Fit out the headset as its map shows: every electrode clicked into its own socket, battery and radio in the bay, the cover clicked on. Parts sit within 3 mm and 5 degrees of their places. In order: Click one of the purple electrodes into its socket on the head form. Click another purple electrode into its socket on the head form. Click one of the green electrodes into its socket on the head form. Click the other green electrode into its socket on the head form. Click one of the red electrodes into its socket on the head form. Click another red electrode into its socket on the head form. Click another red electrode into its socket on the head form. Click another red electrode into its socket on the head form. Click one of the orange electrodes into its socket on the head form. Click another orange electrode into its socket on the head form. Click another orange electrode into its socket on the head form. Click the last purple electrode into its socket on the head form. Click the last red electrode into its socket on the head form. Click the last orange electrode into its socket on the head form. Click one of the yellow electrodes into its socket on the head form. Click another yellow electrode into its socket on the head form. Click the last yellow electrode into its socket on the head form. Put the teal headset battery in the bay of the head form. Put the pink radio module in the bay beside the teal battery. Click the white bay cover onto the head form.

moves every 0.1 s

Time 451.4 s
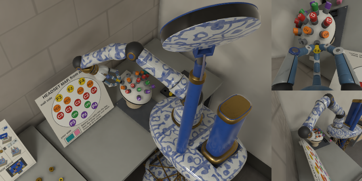C553 R474836534572568511435573478015t500485646i514507646m487508646e499758509

R504503500
R504503501
R504503501e503500506
R504503501499501500500e503500506
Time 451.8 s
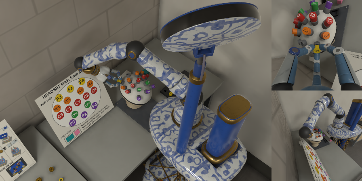C553 R476838534572568511435573478015t500485646i514507646m487508646e500758510

R504504501e502500503
R504504500500500500500i484491491m514492492
R505503500
R505503501
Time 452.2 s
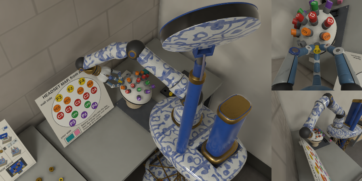C553 R477839534572568511435573478015t500486646i514508646m487508645e500757511

R506505501
R507506501
R508507501
R500500500
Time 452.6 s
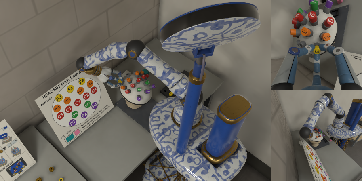C553 R477839534572568511435573478015t500485646i514508646m486508645e501757511

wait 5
R500499500
R499498500
hold
hold
Rt500506497i491495496m508495496
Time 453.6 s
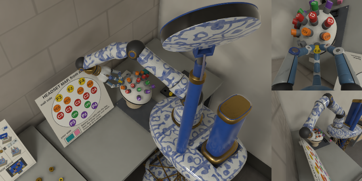C553 R477839534573568510435573478015t500485646i514508646m486508646e500757511

R499499500501501500500t500499500i499500500m501500500
Ri501500500m499500500
R499498500501501500500t500499500i501501500m499501500
R495494499t500498499i501501499m498501499
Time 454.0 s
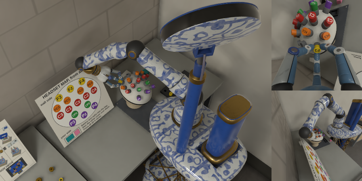C553 R476838534573568510434573480020t500483646i516509647m485510646e500757510

R491489499501500501500i502501499m498501499
R493482503500500503500t500497500m498501500
R501476509499500505500t500497501i502501500
R517474519498500508500m498500501
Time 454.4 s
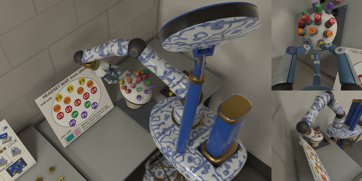C553 R475830537568572510430569480025t500480646i518510646m483510646e502754510

R532476526498500510500t500498501
R541481529498500511500m499500501
R545488529498500511500
R547497528498500511500
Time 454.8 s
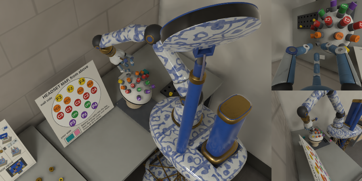C553 R491824547557582508421557478026t500479647i518510646m481510647e521736513

R547503527498500511500
R547509526498499510500
R547514524498499510500
R547518522499500510500
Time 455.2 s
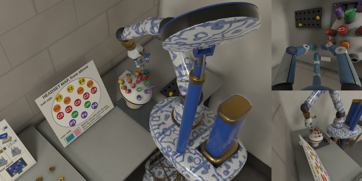C553 R514829560541591506412542476026t500479647i518510646m482510647e538727514

R546521521499500510500
R544524520499500509500
R543527519499500509500
R543530517499500509500
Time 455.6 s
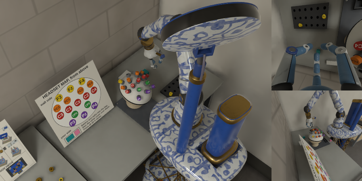C553 R533841568528596505407529475026t500479647i518510646m482510647e549726517

R542531516499500508500
R541531515499500508500e527510520
R541533515499499508500
R541534515499499508500
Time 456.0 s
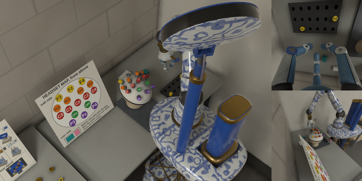C553 R551856575517599502405517474027t500479647i518510646m482510647e561730525

R540534514499500508500
R540534514500500507500
R539534513500500507500
R534532511499500507500
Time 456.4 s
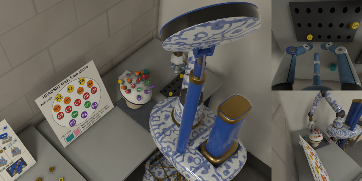C553 R568871580505600500404505474027t500479647i518510646m482510647e576740535

R528528509500499506500
R517521506500500504500
R507514503500500502500
R502507501
